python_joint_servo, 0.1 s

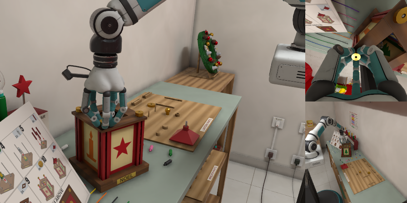R joints -44 57 68 1 54 168, 544 477 205, 0 2 -100, -56 -83 -2, 21, tips 0 -19 146, 17 -6 146, 11 15 146, -11 15 146, -18 -5 146. Torso joints 830. Base. Camera 155 1086 526, 36 -87 -34, -91 -40 6
arm.servo_j([-0.773, 0.995, 1.181, 0.012, 0.947, 2.933])
arm.gripper.move(0.021)
arm.move_thumb(0.000, -0.019, 0.146)
arm.move_index(0.017, -0.006, 0.146)
arm.move_middle(0.011, 0.015, 0.146)
arm.move_ring(-0.011, 0.015, 0.146)
arm.move_little(-0.018, -0.005, 0.146)
torso.move(0.830)
base.move(0.000, 0.000, 0.000)

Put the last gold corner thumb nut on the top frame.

arm.servo_j([-0.773, 0.993, 1.183, 0.013, 0.950, 2.897])
arm.move_thumb(0.000, -0.019, 0.145)
arm.move_index(0.016, -0.007, 0.145)
arm.move_middle(0.010, 0.015, 0.145)
arm.move_ring(-0.010, 0.015, 0.145)
